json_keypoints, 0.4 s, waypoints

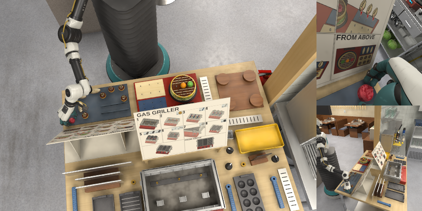R 296 -752 21, 0 0 -100, 0 -100 0, 38, tips 15 20 124, 24 73 126, 6 73 125, -10 40 66, -21 39 60. Base. Camera 1035 -771 1538, -27 26 -93, 73 68 -2
{"arm": {"points": [296.1, -751.4, 140.6, 296.2, -723.1, 20.4, 296.3, -780.8, 20.7], "thumb": [15.0, 20.3, 124.3], "index": [24.1, 72.6, 125.5], "middle": [6.0, 73.4, 125.4], "ring": [-9.8, 40.1, 65.7], "little": [-21.5, 39.0, 59.7]}, "base": [0.0, 0.0, 0.000]}

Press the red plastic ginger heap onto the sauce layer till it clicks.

{"arm": {"points": [295.7, -751.4, 138.7, 295.8, -735.8, 18.6, 295.8, -767.8, 18.8], "thumb": [14.8, 27.4, 124.4], "index": [24.1, 61.7, 125.6], "middle": [6.0, 64.2, 125.4], "ring": [-9.9, 40.2, 65.3], "little": [-20.8, 39.1, 59.4]}, "base": [0.0, -0.1, 0.000]}
